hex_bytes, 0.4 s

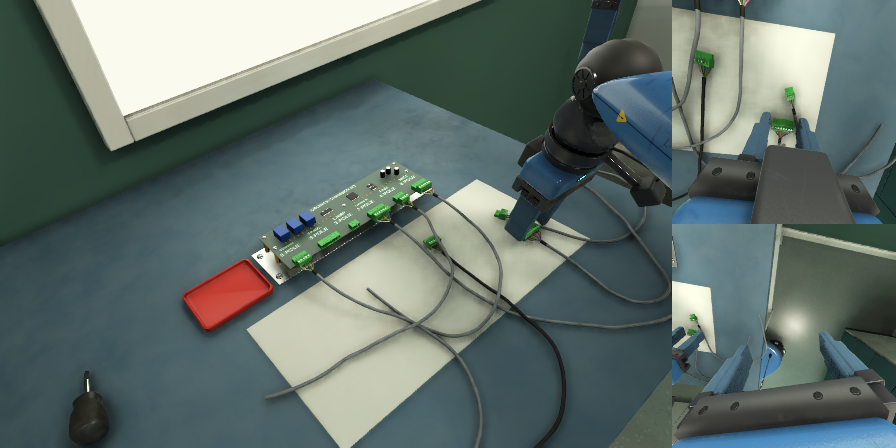R 360 284 682, -1 100 1, 52 0 85, 94. L 224 436 467, -13 97 18, 82 0 58, 38. Camera 459, -6 67 74, 100 9 0

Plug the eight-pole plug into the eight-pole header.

7FF8008008008008000007F1804812800800800973
